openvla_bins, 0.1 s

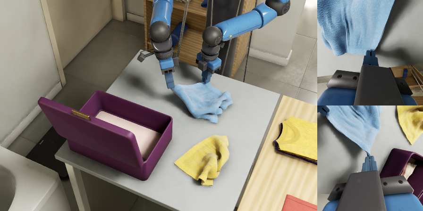R 46 -82 1565, 19 82 53, 11 52 -85, 2. L 200 -110 1697, -2 69 72, -67 -54 51, 2. Base. Camera 1225, 0 -67 -74

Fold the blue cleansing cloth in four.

123 125 124 125 130 133 8 127 124 117 123 132 134 8 128 128 128
